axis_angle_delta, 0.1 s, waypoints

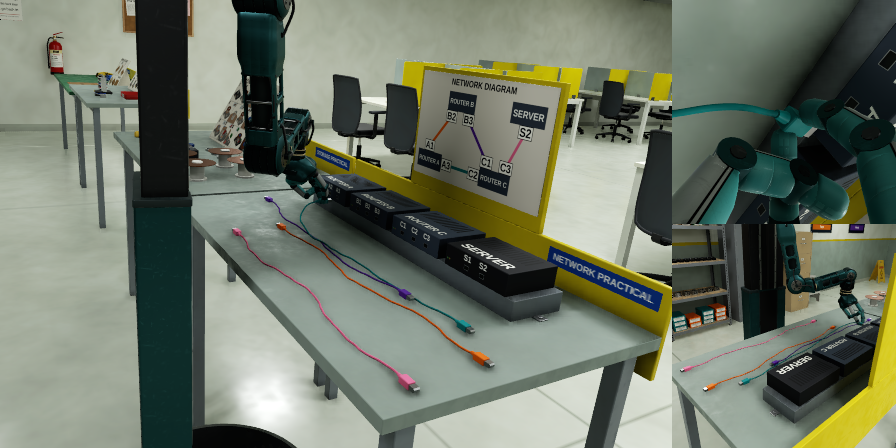R 323 303 929, 60 14 -79, 77 17 62, 22, tips 0 29 107, 18 10 157, -7 4 153. Base. Camera -152 -1222 1369, 31 90 -30, 95 -31 7

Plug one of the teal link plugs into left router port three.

position: 0.4 0.9 0.0; rotation: -0.11 0.29 0.95 5.8; gripper: 0.8; thumb: 0.0 0.0 0.0; index: -1.3 -0.7 -0.5; middle: 1.1 -0.6 -0.6
base: 0.0 0.0 0.0
